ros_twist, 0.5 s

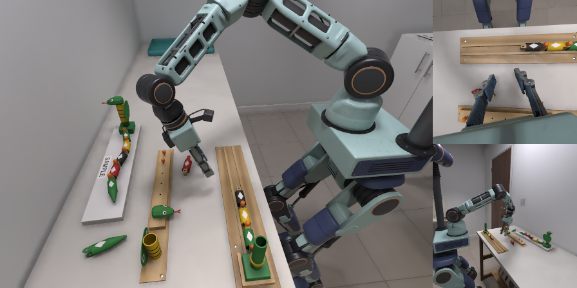R 470 42 95, -35 -9 -93, -25 97 0, 52. Base. Camera 478 553 589, -7 -77 -63, -100 10 -1

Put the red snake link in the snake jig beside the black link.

twist: {linear: {x: 0.046, y: -0.047, z: -0.007}, angular: {x: -0.10, y: 0.20, z: 0.81}}
gripper: {position: 0.052}
cmd_vel: {linear: {x: 0.000, y: 0.000}, angular: {z: 0.000}}
